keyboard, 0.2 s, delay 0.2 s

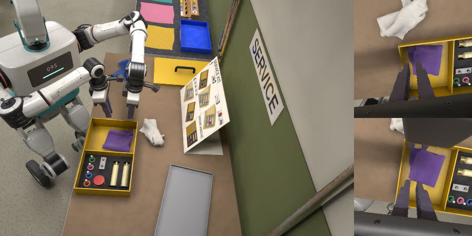R -175 970 796, 15 99 1, 2 0 -100, 14. L -81 969 799, -9 100 0, 2 0 -100, 14. Base. Camera 1131, 10 77 63, 99 -13 0

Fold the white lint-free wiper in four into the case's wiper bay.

R> d1 r2 s2 e1 z10 L> d9 f1 w3 e1 l1 z9
